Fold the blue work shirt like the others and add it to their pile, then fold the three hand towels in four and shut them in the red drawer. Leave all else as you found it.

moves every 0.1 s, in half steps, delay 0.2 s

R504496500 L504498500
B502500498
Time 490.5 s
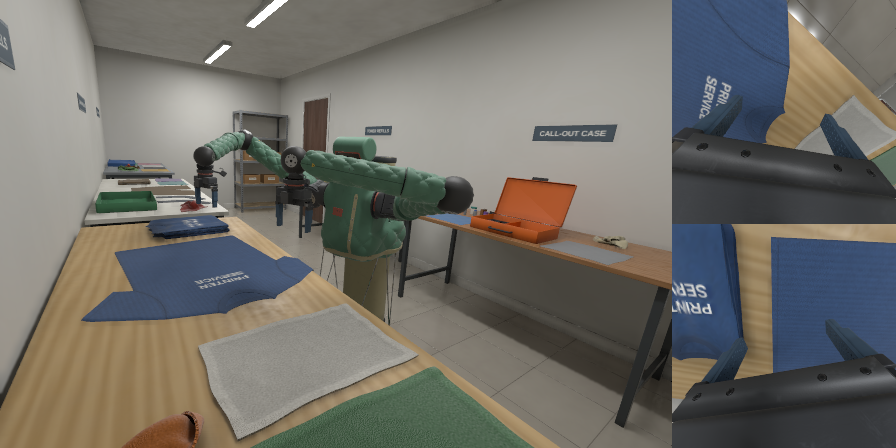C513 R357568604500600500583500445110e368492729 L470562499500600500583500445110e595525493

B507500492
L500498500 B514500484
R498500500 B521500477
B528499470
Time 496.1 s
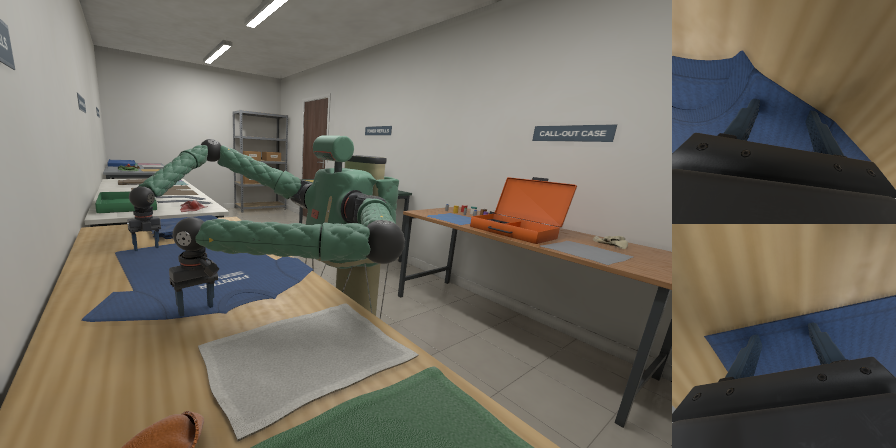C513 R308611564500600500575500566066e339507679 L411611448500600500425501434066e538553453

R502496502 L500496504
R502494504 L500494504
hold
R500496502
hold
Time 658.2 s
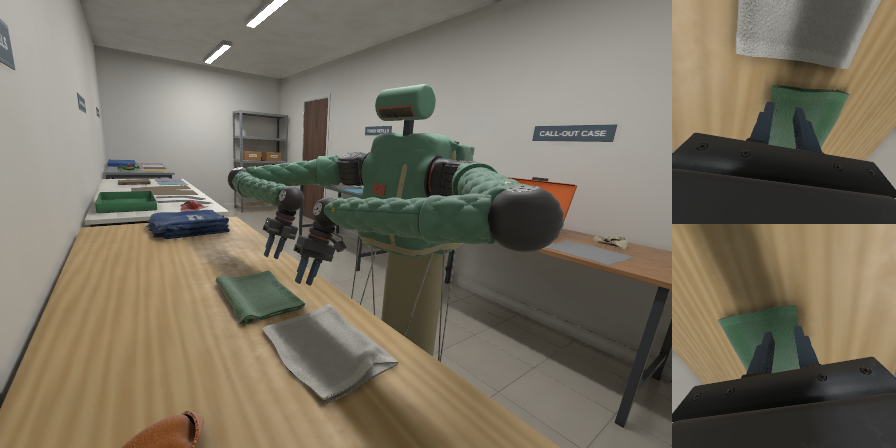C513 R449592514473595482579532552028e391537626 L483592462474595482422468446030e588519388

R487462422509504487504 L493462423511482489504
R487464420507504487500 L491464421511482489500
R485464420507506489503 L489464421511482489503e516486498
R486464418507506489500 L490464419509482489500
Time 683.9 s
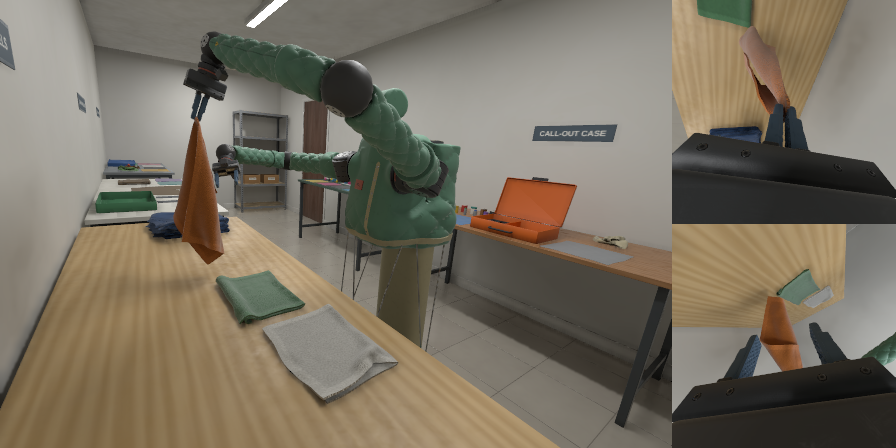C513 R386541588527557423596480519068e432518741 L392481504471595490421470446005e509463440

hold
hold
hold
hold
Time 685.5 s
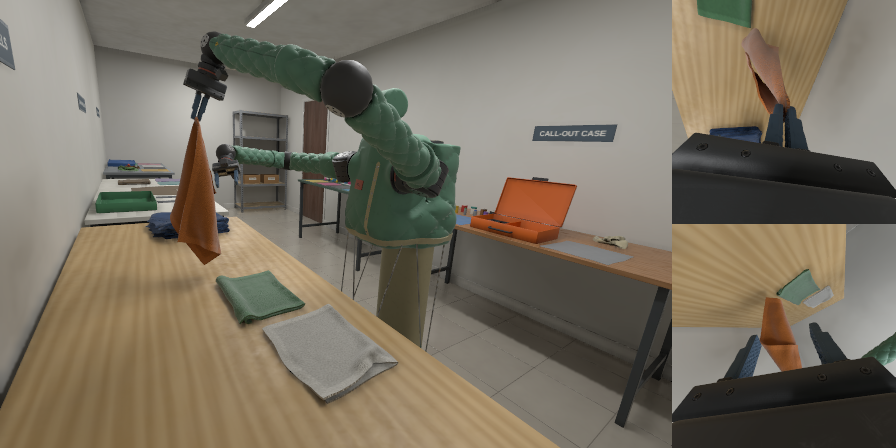C513 R386541588527557422596480519068e432518741 L392481504471595490421470446005e509463440

hold
hold
hold
hold
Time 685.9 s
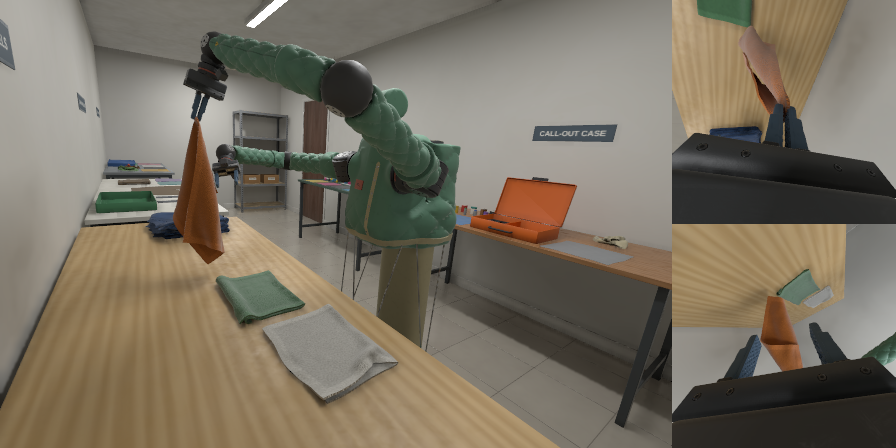C513 R386541588527557422596480519068e432518741 L392481504471595490421470446005e509463440

hold
hold
hold
hold
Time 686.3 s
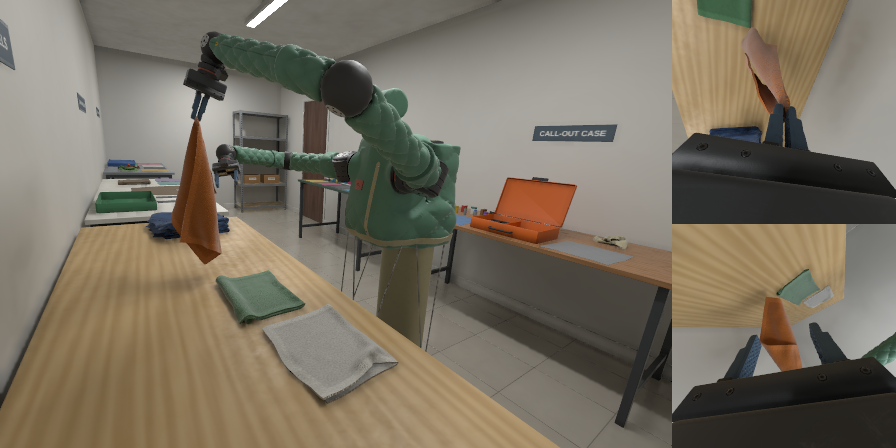C513 R386541588527557422596480519068e432518741 L392481504471595490421470446005e509463440

hold
hold
hold
hold
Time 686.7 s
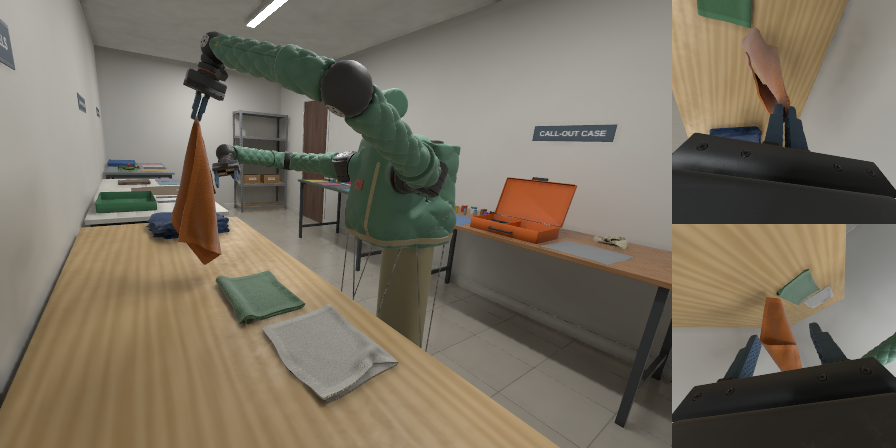C513 R386541588527557422596480519068e432518741 L392481504471595490421470446005e509463440

hold
hold
hold
hold
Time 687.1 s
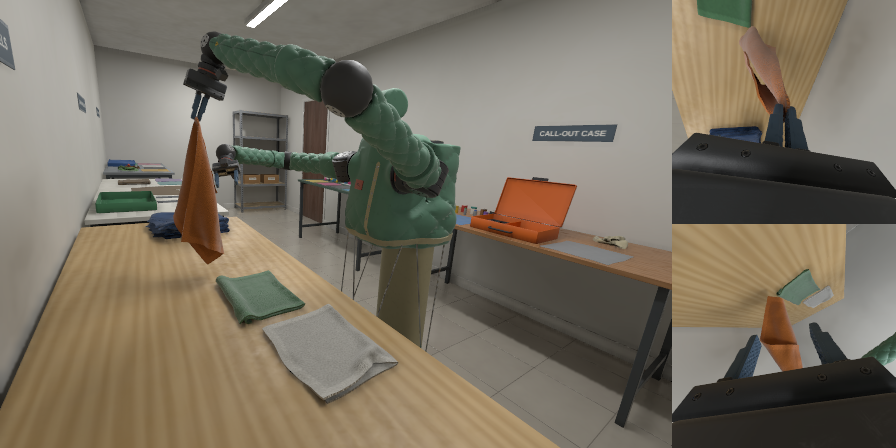C513 R386541588527557422596480519068e432518741 L392481504471595490421470446005e509463440

hold
hold
hold
hold
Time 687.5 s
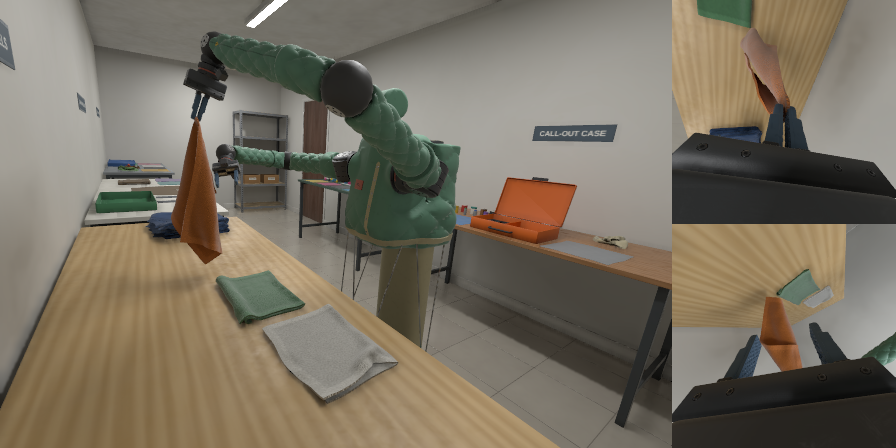C513 R386541588527557422596480519068e432518741 L392481504471595490421470446005e509463440

hold
hold
hold
hold
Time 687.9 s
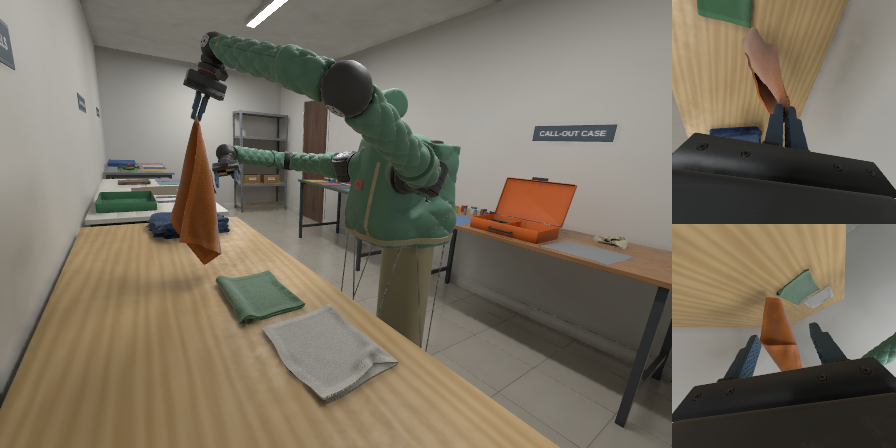C513 R386541588527557422596480519068e432518741 L392481504471595490421470446005e509463440

hold
hold
hold
hold
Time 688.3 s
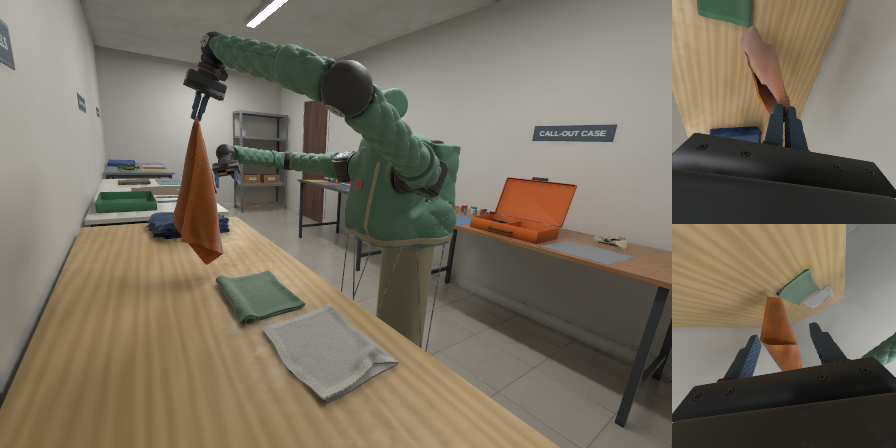C513 R386541588527557422596480519068e432518741 L392481504471595490421470446005e509463440

hold
hold
hold
hold
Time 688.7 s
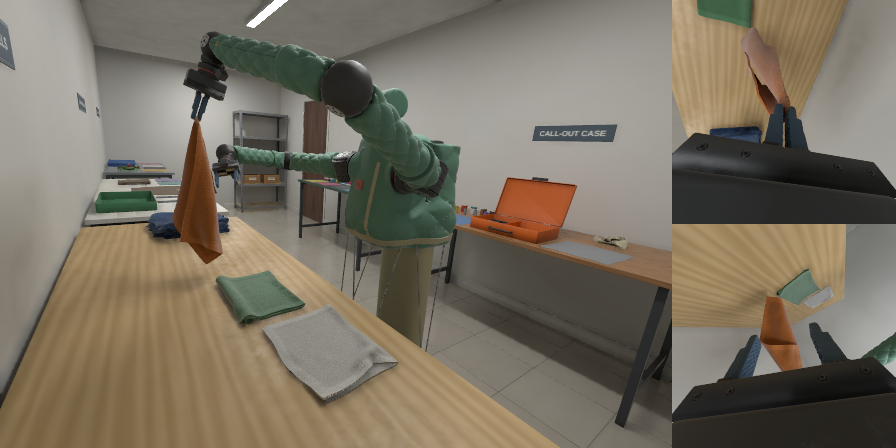C513 R386541588527557422596480519068e432518741 L392481504471595490421470446005e509463440

hold
hold
hold
hold
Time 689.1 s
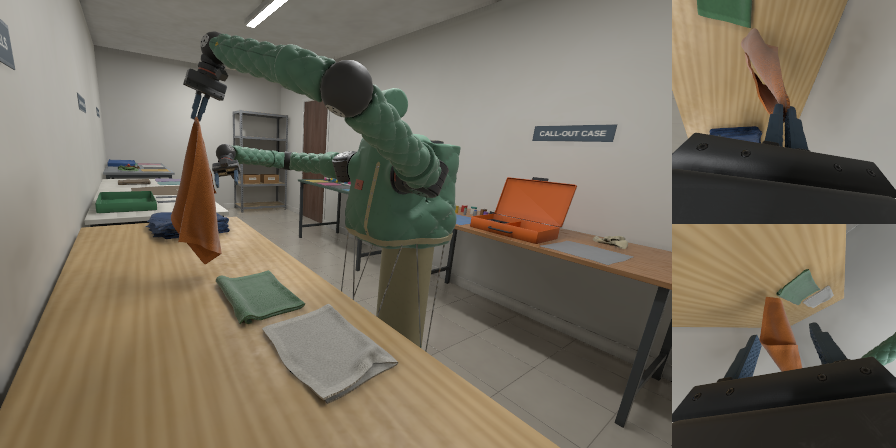C513 R386541588527557423596480519068e432518741 L392481504471595490421470446005e509463440

hold
hold
hold
hold
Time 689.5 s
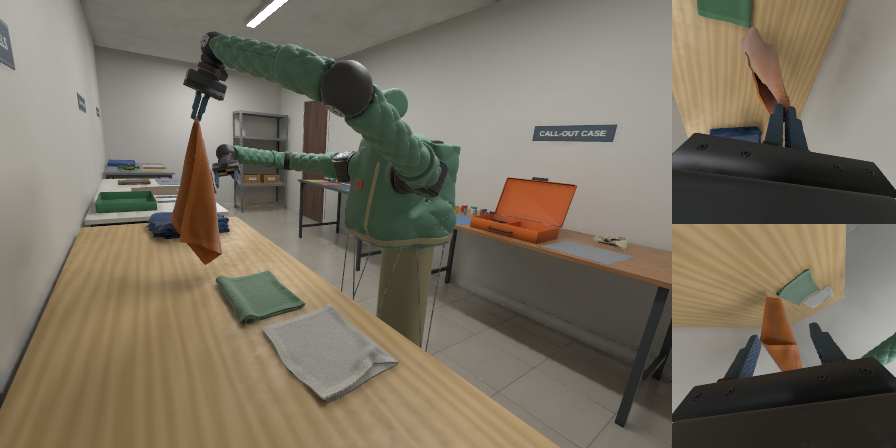C513 R386541588527557422596480519068e432518741 L392481504471595490421470446005e509463440

hold
hold
hold
hold
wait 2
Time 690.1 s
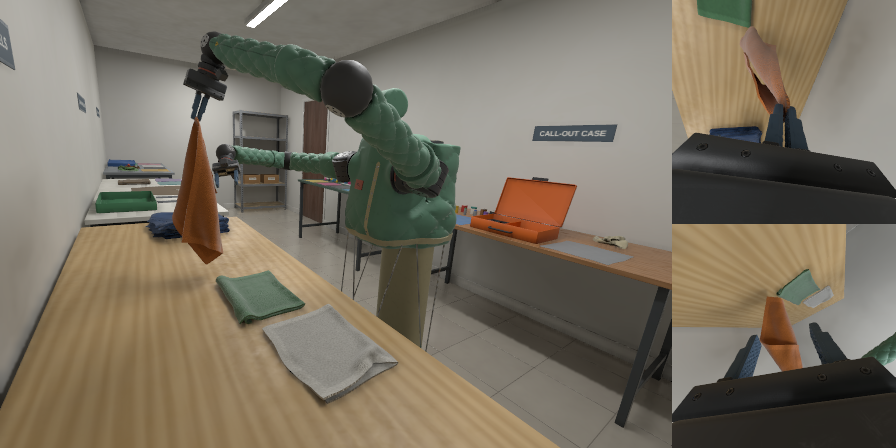C513 R386541588527557422596480519068e432518741 L392481504471595490421470446005e509463440

hold
hold
hold
hold
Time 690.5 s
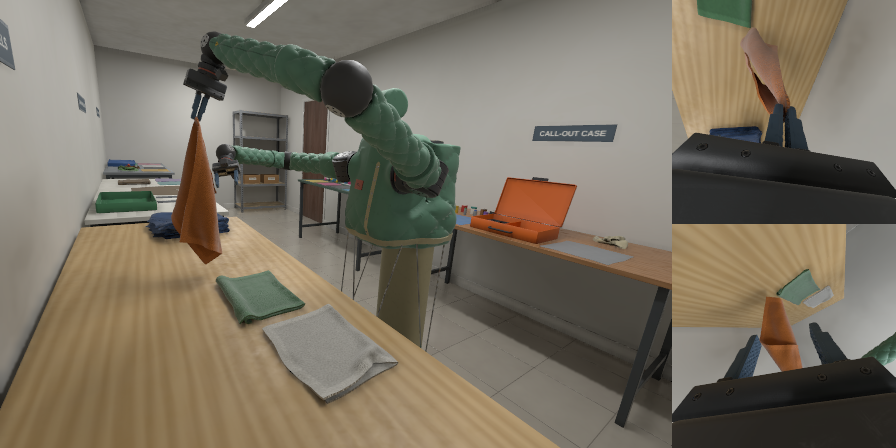C513 R386541588527557422596480519068e432518741 L392481504471595490421470446005e509463440

hold
hold
hold
hold
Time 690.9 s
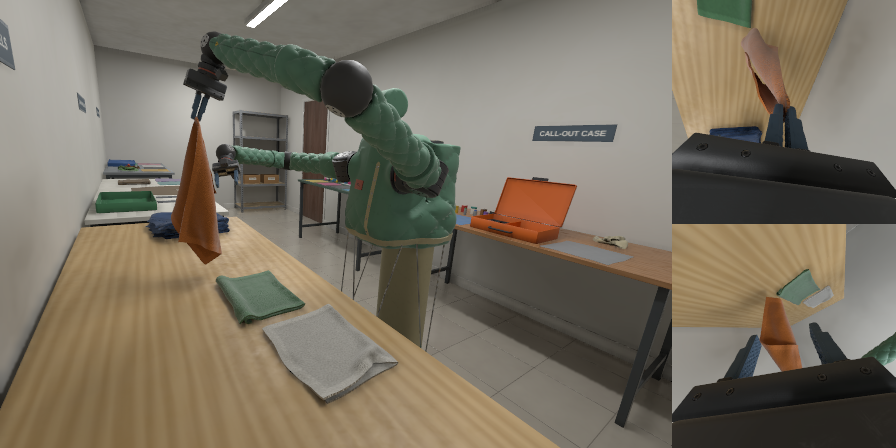C513 R386541588527557422596480519068e432518741 L392481504471595490421470446005e509463440

hold
hold
hold
hold
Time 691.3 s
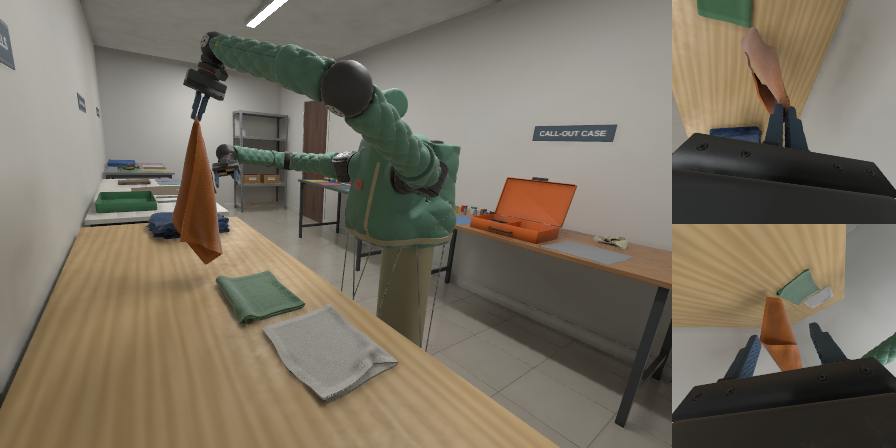C513 R386541588527557422596480519068e432518741 L392481504471595490421470446005e509463440

hold
hold
hold
hold
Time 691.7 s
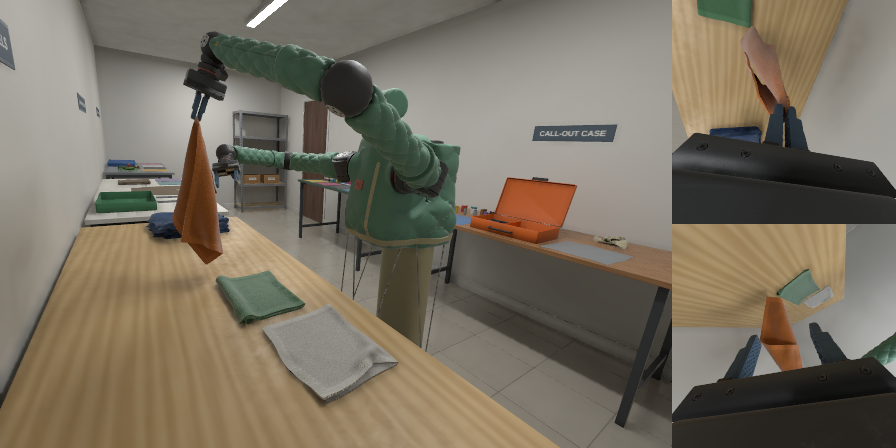C513 R386541588527557422596480519068e432518741 L392481504471595490421470446005e509463440

hold
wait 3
R504496496500502502500 L504496498500498500500
R507496491498504502500
R512494483496506504500 L504496500500494500500
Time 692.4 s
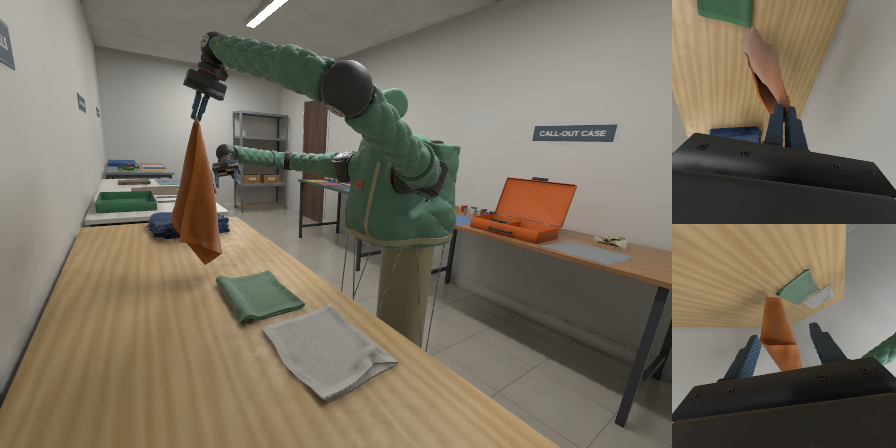C513 R386541588527557422596480519068e432518741 L392481504471595490421470446005e509463440

R516494475496510504496 L504498500500490500500
R519492466493514505500 L504498500500486500500
R522492458489518507493 L504496498500484500500
R527490452487520509500 L504496498500480500500
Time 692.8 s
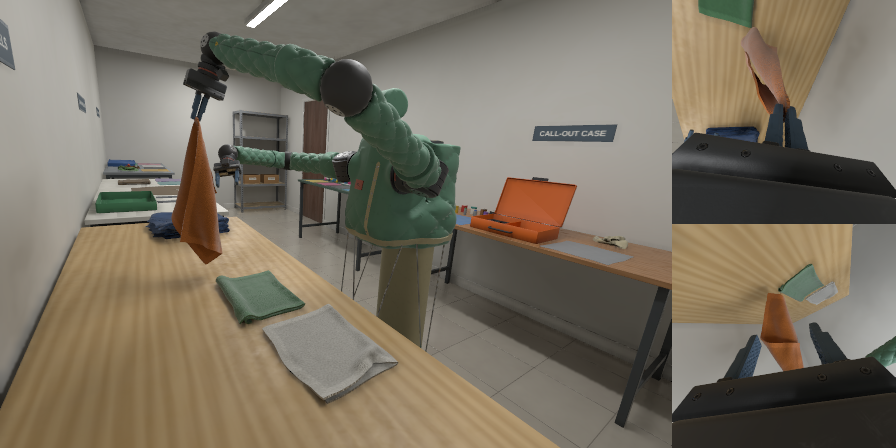C513 R388541585522556420597483515068e432518742 L392481504471595488424470442005e509462440

R529490449487522511496 L504496500500478500500
R529490447489522511500 L504496500500478502500
R527490448489522511497 L504496498500478502500
R527488446487522511500 L504496498500476500500
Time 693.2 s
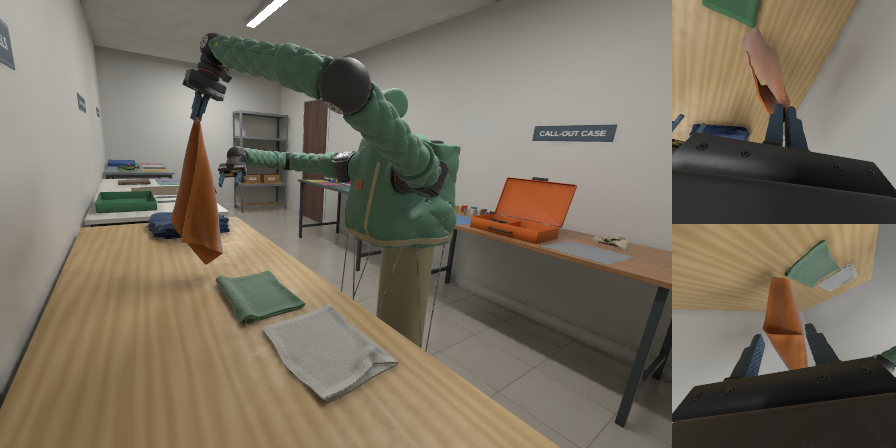C513 R392540577510551414599488504057e431519741 L392481504473595485431470434005e508461442

R529488449487522511496 L504496500500476500500e484490521
R527490450487522509500 L504496500500478500500
R527490452489522509500 L504496500500480500500
R522490454491522507500 L504496500500480500500
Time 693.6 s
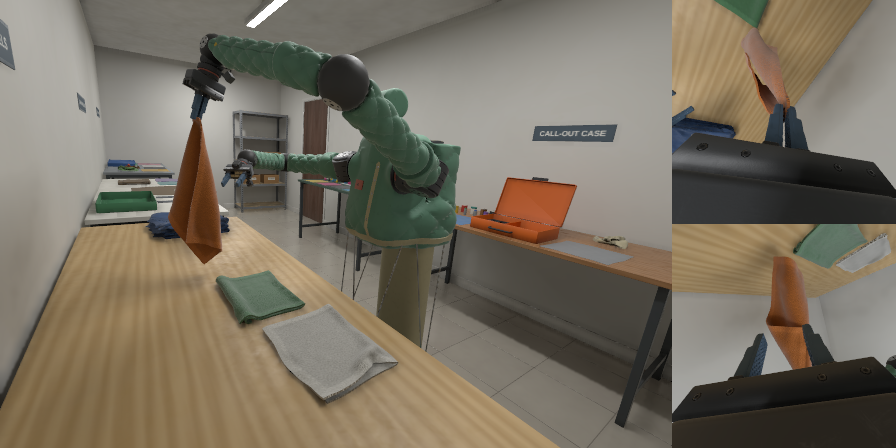C513 R397538564490542410599496487050e427521737 L392481504476595480445470422005e507459444

R518490456491524507500 L504498498500480500500
R516492455489526507500 L504498498500480500500
R514492457489526507497 L504496498500480500500
R512490461491526507500 L504496500500482502500
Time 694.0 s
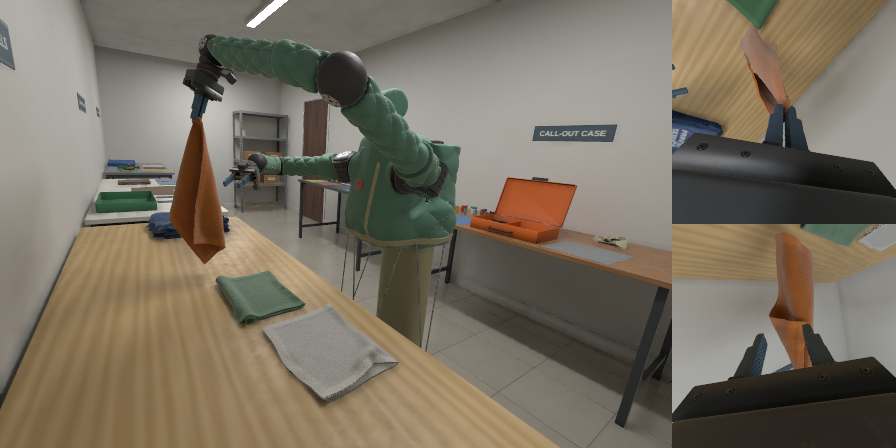C513 R402537555473535410596500472050e419527729 L393481504479595477457470415005e506457446

R514490461493526505500 L504496500500482502500
R516492459493526505500 L504496500500482500500
R514492459491526505500 L504496500500482500500e482496518
R512492459491526505500 L504498500500482500500e488488519
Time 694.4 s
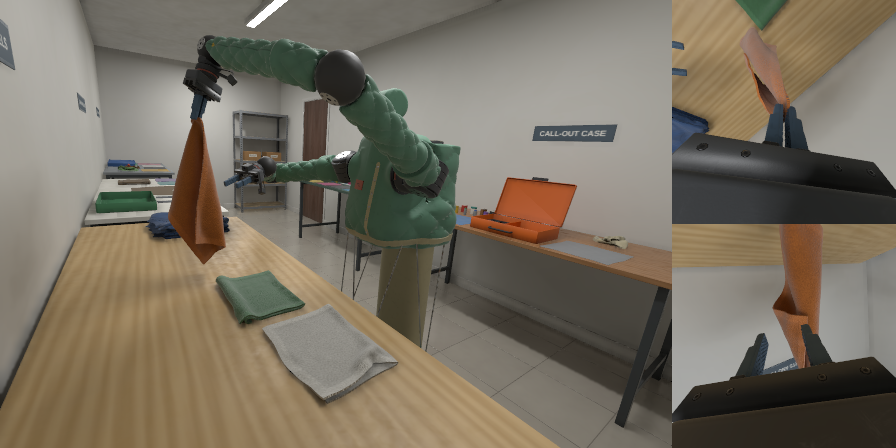C513 R404536547457528414590502456047e410539715 L392481504482595474467470411005e505456448

R512492459491526505500 L504496500500482500500e490484521
R516490461491526505497 L504494500500480500500
R516492463493526505500 L504496500500480500500
R515492465493524505500 L504498500500482502500e488494517
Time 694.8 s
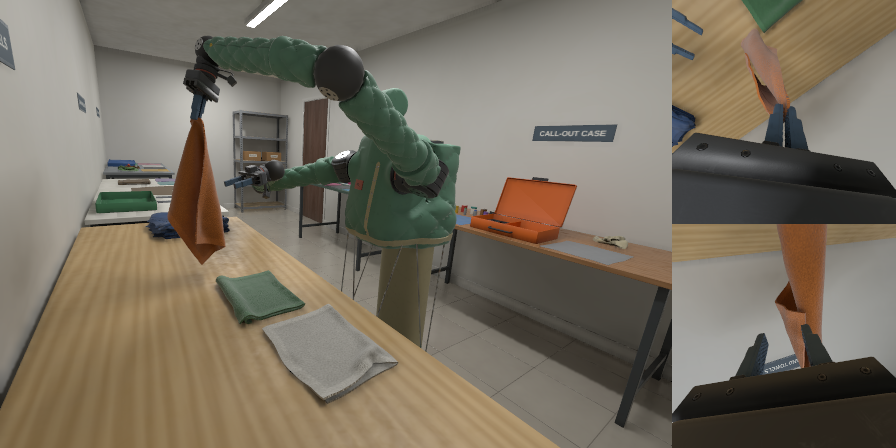C513 R406535537439521424578502438047e401552694 L392481504486595472481470407005e504452451

R513492467493522505500e485536408 L504498498500484502500e492484519
R513492473495518506500 L506494501500488500500e494482520
R512494479496516504500 L506494503502490500500e492486519
R509496487498512502500 L504496500500492500500
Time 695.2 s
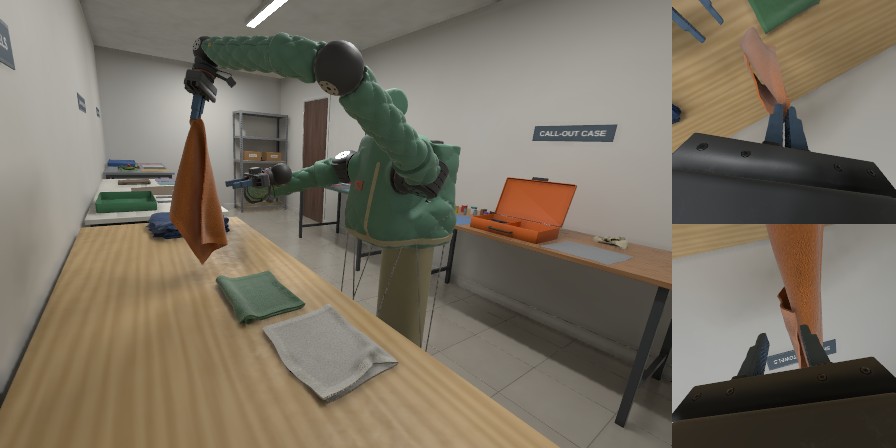C513 R408534531427516433568501427044e396561672 L392482504489595470492469405005e505449453

R507496489498506502500 L504496500500494500500
hold
R502498498500502500500
hold
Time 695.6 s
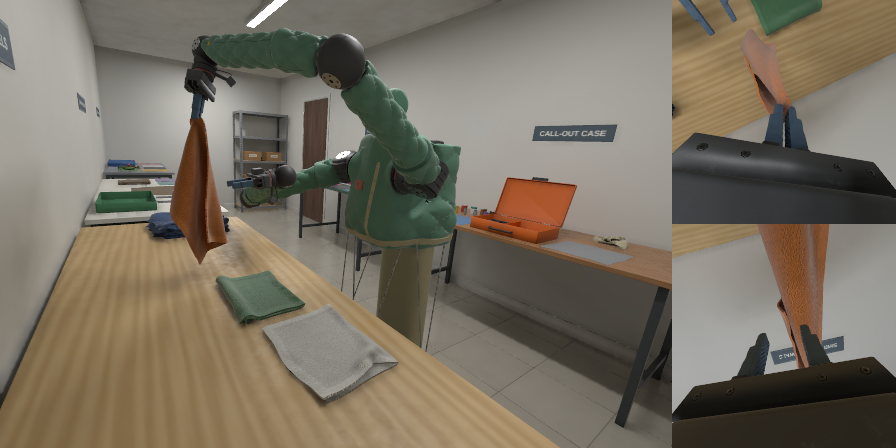C513 R410533527420512441560500420044e395565662 L393481504492595470499470405005e505445456

L504496498
hold
hold
hold
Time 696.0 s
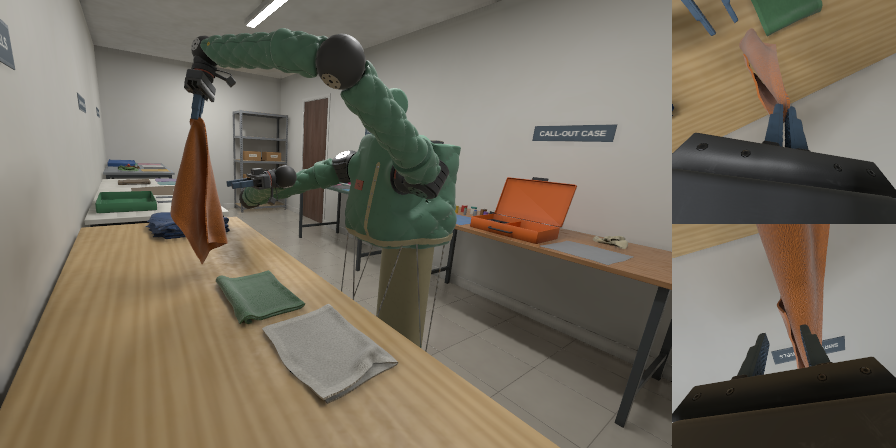C513 R410533526420512441559500419044e395565661 L393481504492595470499470405005e505445456

R504498500
hold
hold
hold
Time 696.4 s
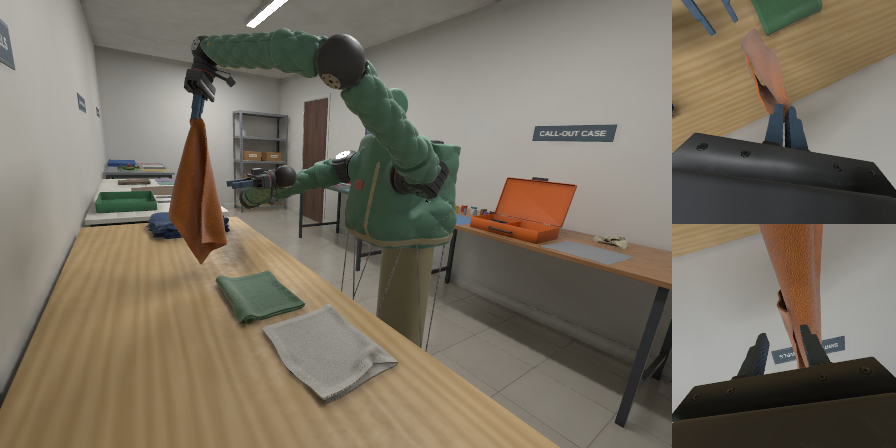C513 R410533526420512441559500419044e395565661 L393481504492595470499470405005e505445456

hold
hold
hold
hold
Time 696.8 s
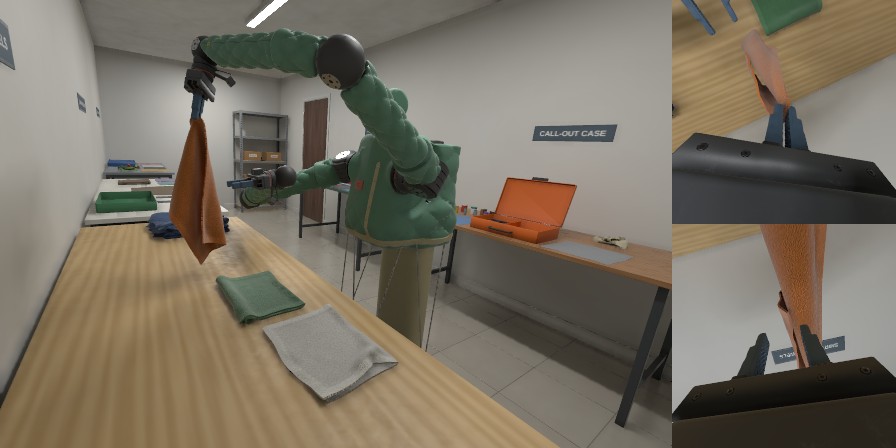C513 R410533527420512441559500419044e395565661 L393481504492595470499470405005e505445456

hold
hold
hold
hold
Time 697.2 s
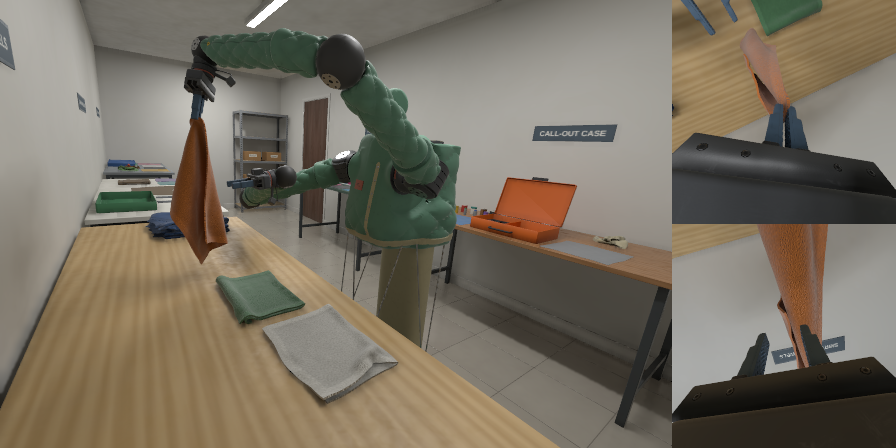C513 R410533527420512441559500419044e395565661 L393481504492595470499470405005e505445456

hold
hold
hold
hold
hold
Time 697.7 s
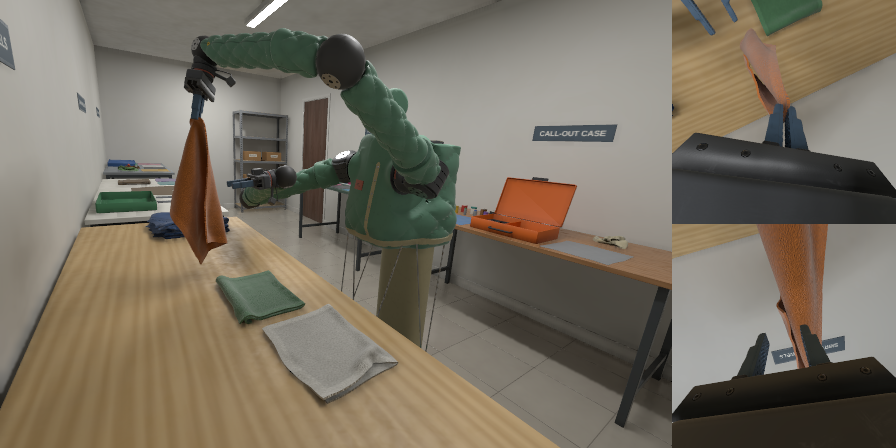C513 R410533526420512441559500419044e395565661 L393481504492595470499470405005e505445456

hold
hold
hold
hold
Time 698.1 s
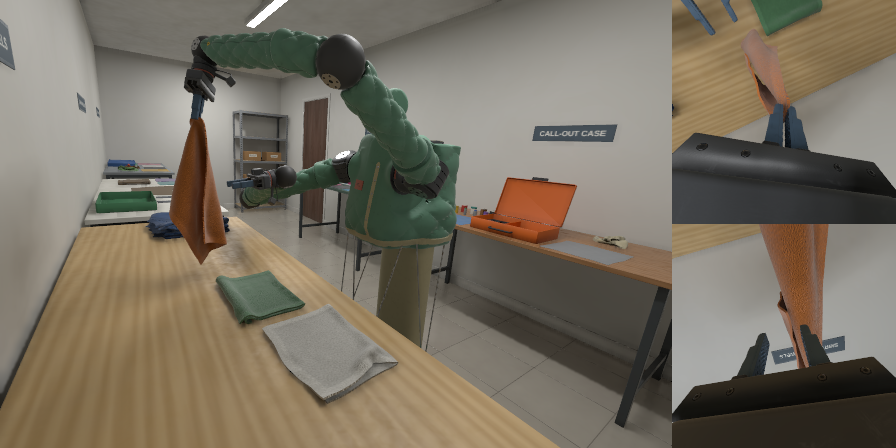C513 R410533527420512441559500419044e395565661 L393481504492595470499470405005e505445456

hold
hold
hold
hold
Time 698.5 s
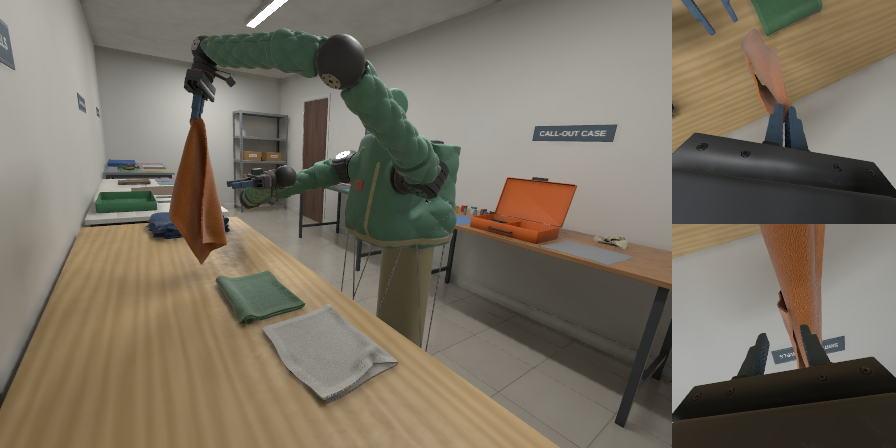C513 R410533526420512441559500419044e395565661 L393481504492595470499470405005e505445456

hold
hold
hold
hold
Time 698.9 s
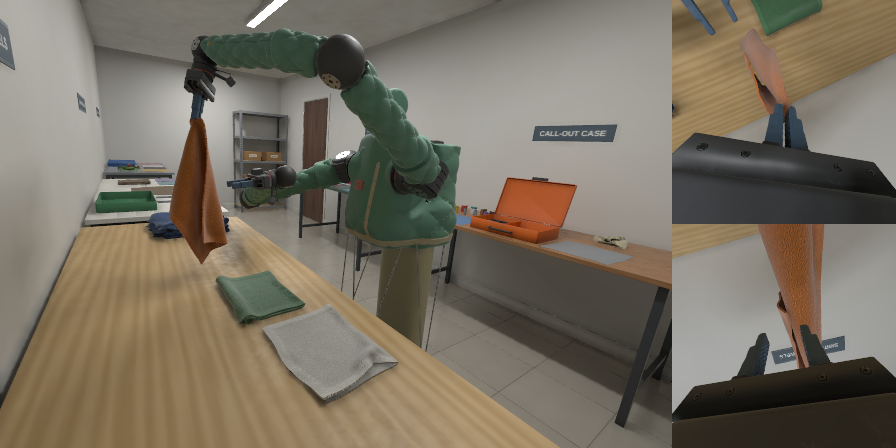C513 R410533526420512441559500419044e395565661 L393481504492595470499470405005e505445456

hold
hold
hold
hold
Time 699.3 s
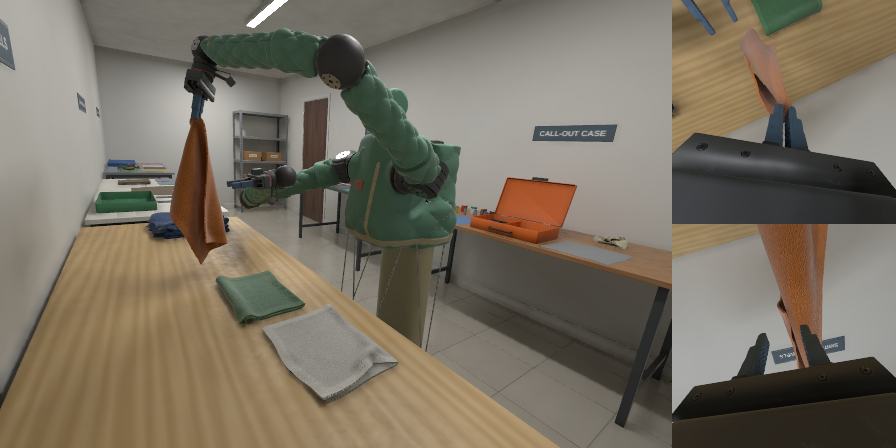C513 R410533526420512441559500419044e395565661 L393481504492595470499470405005e505445456

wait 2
L504496498500498502500
R506498501 L504496498502496502500
R506500501 L504496500502494502500
R506502501 L504496500502490502500
R506502501502500498500 L504494498504486504500
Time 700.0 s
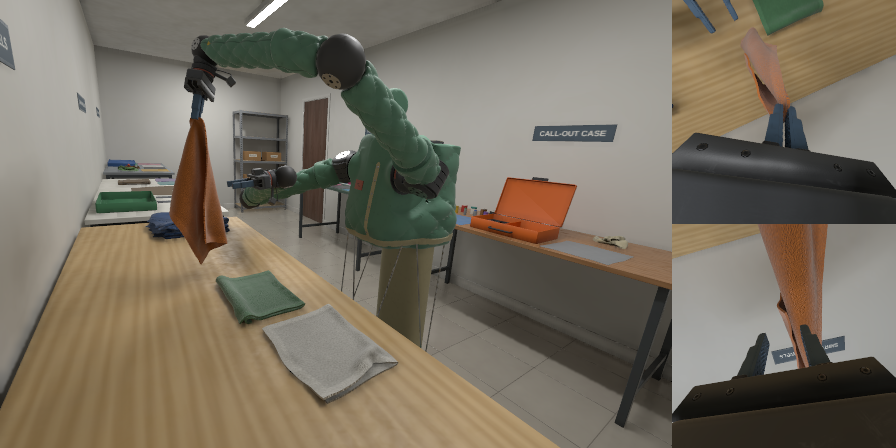C513 R410533527420512441559500419044e395565661 L393481504492595470501470404005e505445455

R506504503502502496500 L504494498506484505500
R508504501502502496500 L504492498506480505500
R508506503502502498503 L504492498505478507500e491502505
R508506505502502498500 L506492499505476507500
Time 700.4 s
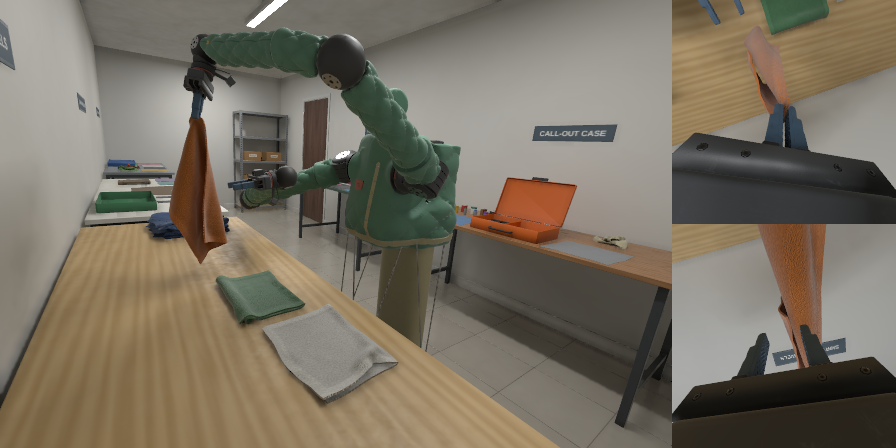C513 R411535527420514442559500419044e395566661 L393481504492596472511473404005e505446455

R510508505502502496500 L506490499507474507500
R510508503504502496500 L504492500507472509500
R510508503504502496500 L504492498507472509500
R510508503502502496500 L504492498507472507500
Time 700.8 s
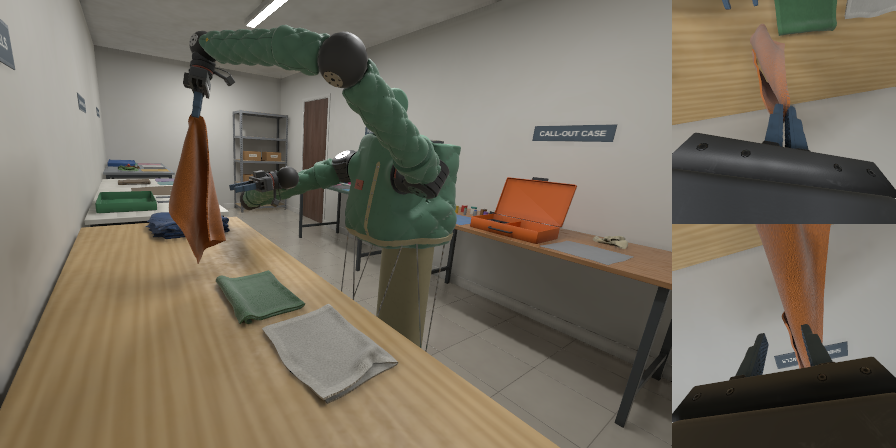C513 R412537528419517443558500418047e395567660 L393479503493597475530478407005e506445455

R510508503502502496500 L504490498507472507500
R510508503502502496503 L504492500507474509500e493502505
R510508503503502494500e500500500 L504492500507474509500
R510506503504502496500 L506490501507474507500
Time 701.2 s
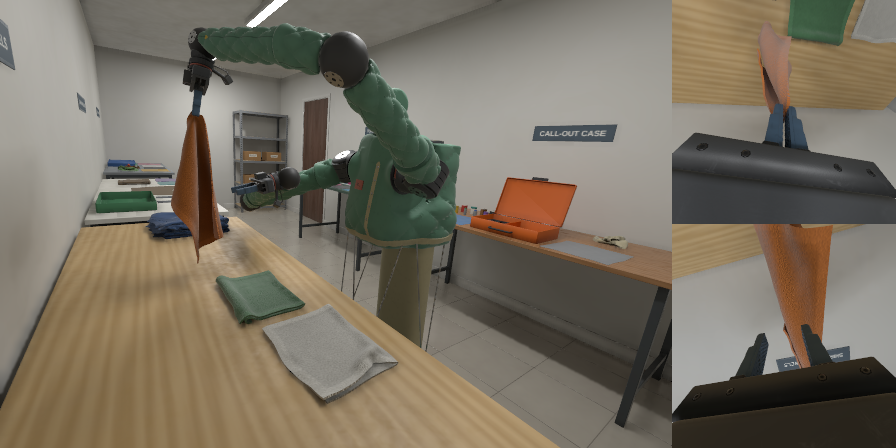C513 R413539529419520445556500417047e396568659 L393479503492597478547484413005e507445454

R508506503504502496500 L504490500507472509500
R508508503502500496500 L504490498507472509500
R506508501502500496500 L504490498505472509500
R506508501502500496500 L504490500505472509500
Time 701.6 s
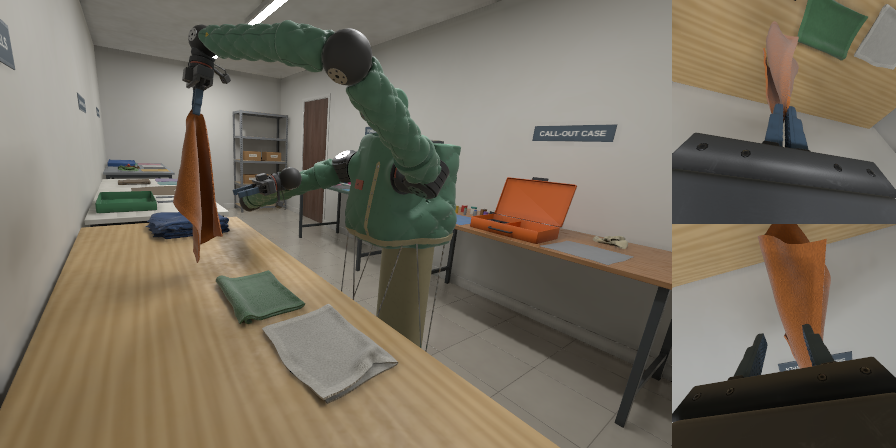C513 R414541530419524446555500417050e396568658 L393478503491598481563491423005e509443454

R506508501502500496503 L504492500505474509500
R508508501502500496500 L504490498507472509500
R508508501504500496500 L504490498507472509500e498500502
R508508501504500496500 L504490498507472509500
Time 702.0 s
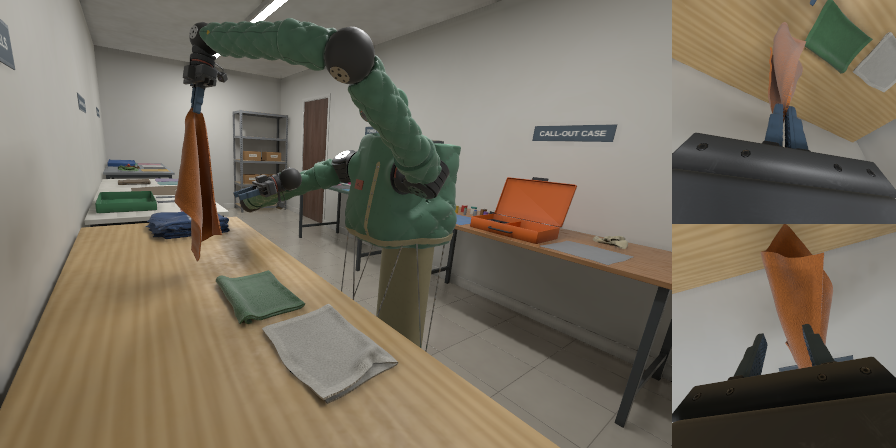C513 R415544530420528447555500417053e396569658 L393476503488598483579499439005e510442453

R506506501502500496500 L504490500505474509500
R506508501502500496500 L504490500505474509500
R506508501502500496500 L504490500505472509500
R506508501502500496500 L504490498507472509500
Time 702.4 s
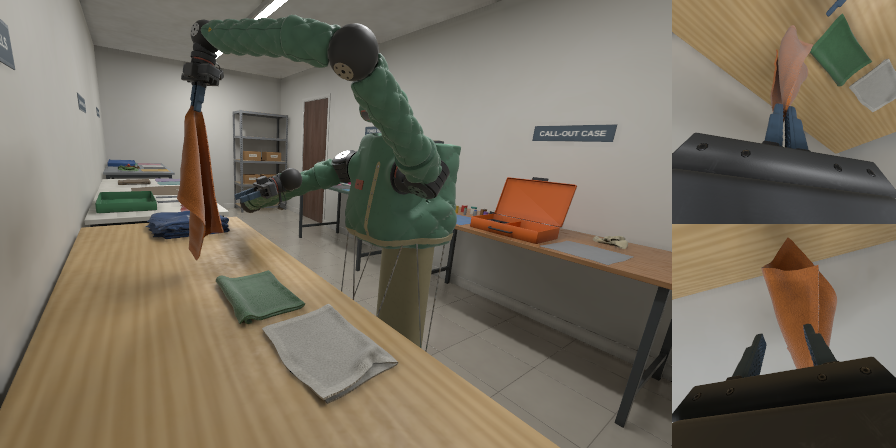C513 R416545530421531447555500417053e396570658 L393475503486598485588506454005e512441453

R506506501502500496503 L504490498507474509500
R506506501502500496500 L504490498505474511500e498498504
R508506501502500496500 L504492500505472511500e497496506
R506504501502500496500 L504490500505472509500e495498506
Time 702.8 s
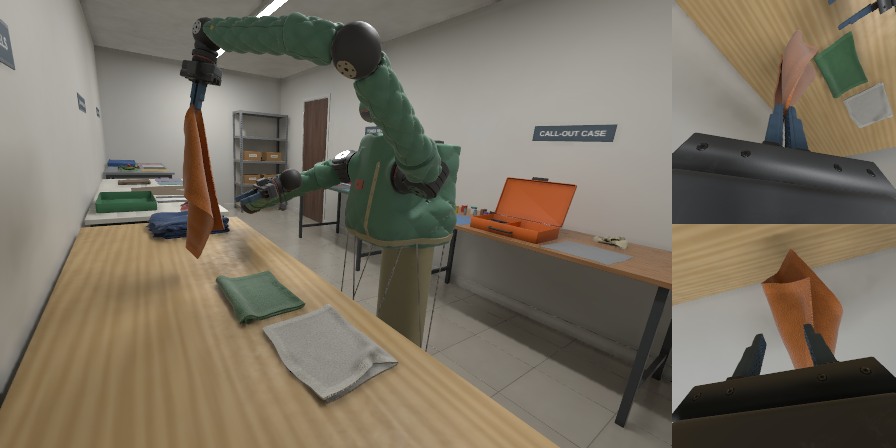C513 R416548530422535448555500417054e397571658 L393473503482597487596514475005e514440452

R506500499502500496500 L504490500505472509500e496500504
R504498498 L504488498505472511500e496500504
R504498498502500498500 L504490498505474511500e498500504
R504496498502500496500 L504490498505474511500
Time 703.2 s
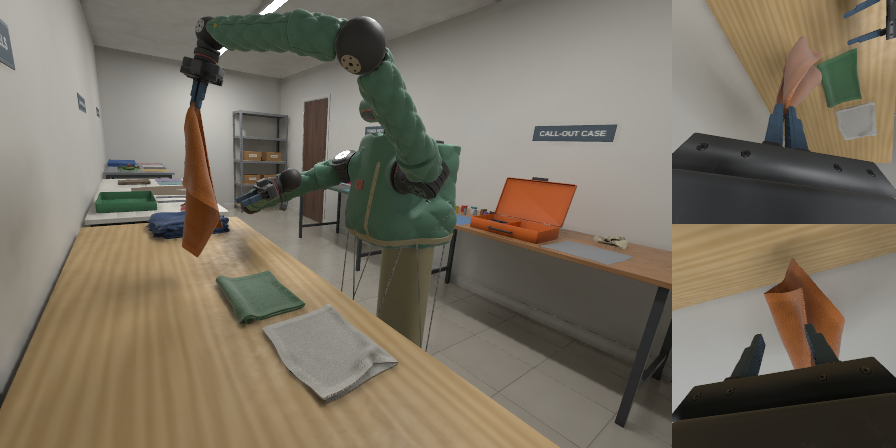C513 R417549531423538448556500417056e397571658 L393472503479597486598521495005e516437453

R504494498502500496500 L504490500505474509500
R504496500502500498500 L502488500505472509500
R504496500502500498503 L502488500503472510500
R504496498502500498500 L504490500503474510500
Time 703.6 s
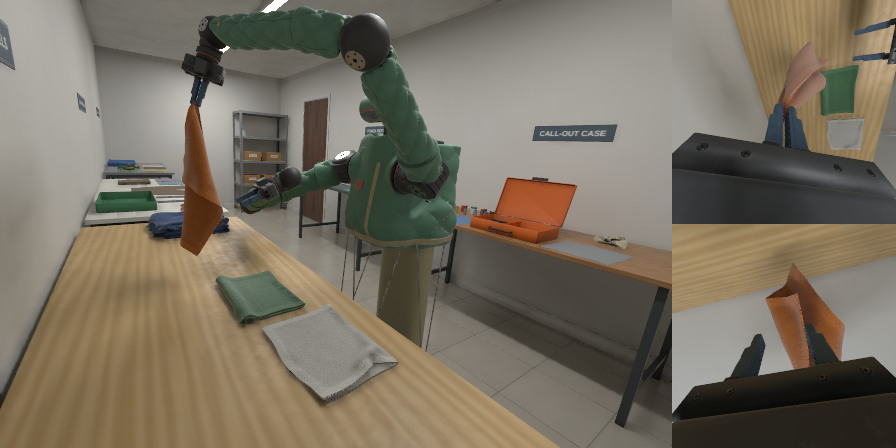C513 R417549530424540449556500417056e397571657 L393471503475596485596527512005e518435453

R504496498502500498500 L506490499503474510500
R504496498502500498500 L504490498505474509500e497494508
R504496498502500498500 L504490498505476509500
R504496498502500498500 L504490500503478508500
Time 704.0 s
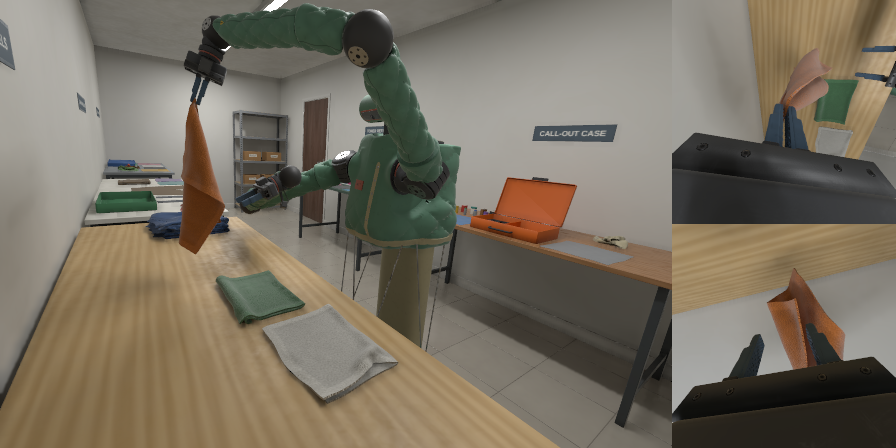C513 R417549530425542450555500417059e396571656 L393469503471594482588533534005e520433454

L504492498501480508500
R504498500500500498500 L504494500501486506500
R504498500 L504494498502490504500
L504494498502492502500
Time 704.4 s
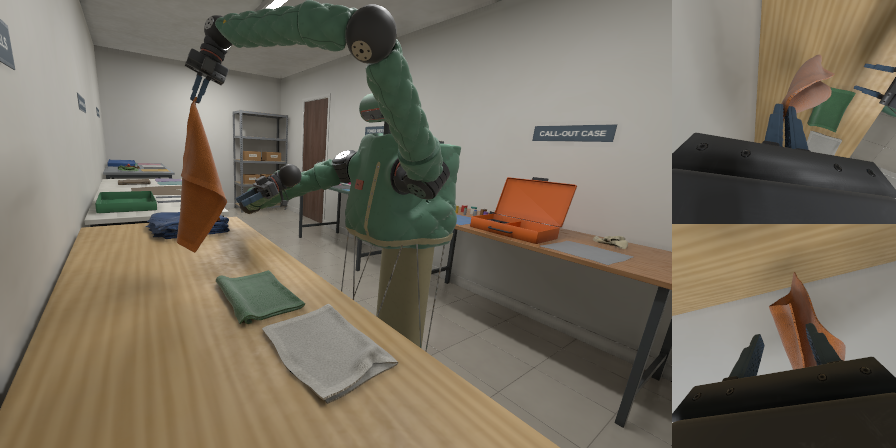C513 R417549530425544450556500417059e396570655 L393468503469593480580537547005e522430455

hold
hold
hold
hold
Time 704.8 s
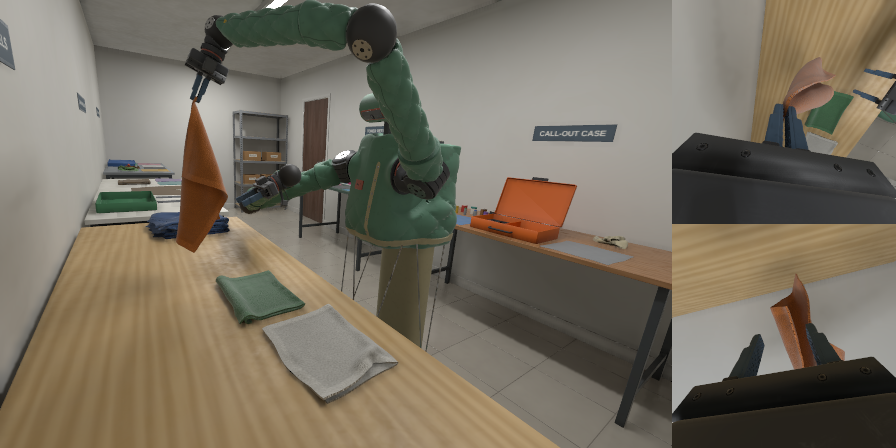C513 R417549530425544450556500417059e396571655 L393468503469593479578537551005e522430456

hold
L506496501
hold
hold
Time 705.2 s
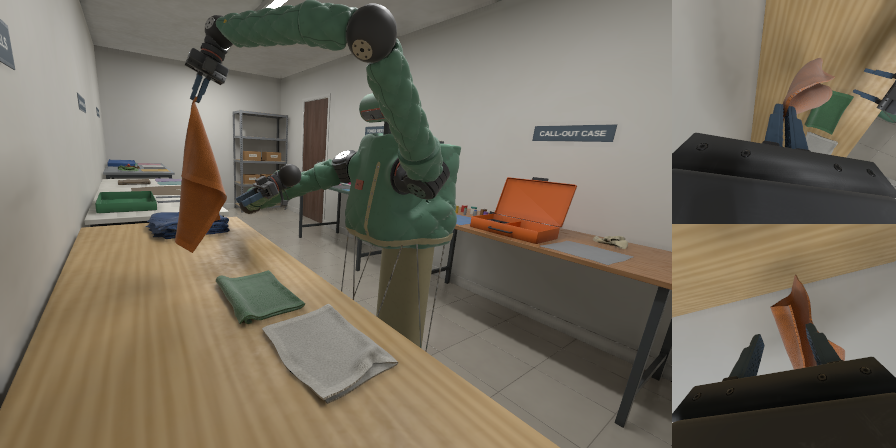C513 R417549530425544450556500417059e396571655 L393468503469593479578537551005e522429456

hold
hold
hold
hold
